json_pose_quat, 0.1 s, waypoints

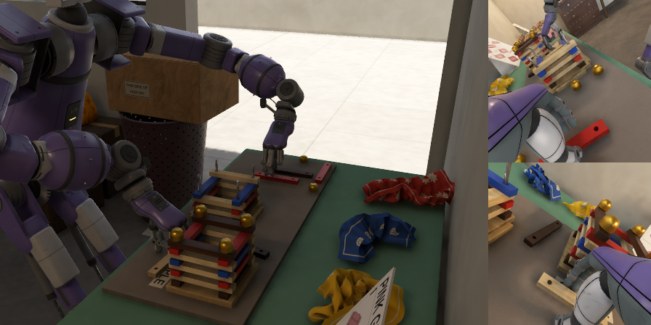R 432 -200 28, 0 0 -100, 100 -9 0, 44, tips 15 17 124, 23 76 126, 6 77 126, -10 40 66. L 504 260 46, 0 0 -100, -1 100 0, 28, tips 15 -25 124, 24 -69 126, 7 -68 125, -10 -40 66. Base. Camera 922 -1007 634, -34 85 -39, 93 37 1
{"right": {"position": [0.432, -0.200, 0.028], "rotation": [0.001, 0.737, 0.675, 0.000], "gripper": 0.044, "thumb": [0.015, 0.017, 0.124], "index": [0.023, 0.076, 0.126], "middle": [0.006, 0.077, 0.126], "ring": [-0.010, 0.040, 0.066]}, "left": {"position": [0.504, 0.260, 0.046], "rotation": [0.001, -0.003, 1.000, 0.000], "gripper": 0.028, "thumb": [0.015, -0.025, 0.124], "index": [0.024, -0.069, 0.126], "middle": [0.007, -0.068, 0.125], "ring": [-0.010, -0.040, 0.066]}, "base": [0.000, 0.000, 0.000]}

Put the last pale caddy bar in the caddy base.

{"right": {"position": [0.432, -0.199, 0.028], "rotation": [0.001, 0.737, 0.676, 0.000], "gripper": 0.042, "thumb": [0.015, 0.020, 0.124], "index": [0.023, 0.073, 0.126], "middle": [0.006, 0.074, 0.126]}, "left": {"rotation": [0.000, -0.001, 1.000, -0.001], "thumb": [0.015, -0.026, 0.124], "index": [0.023, -0.069, 0.126]}}
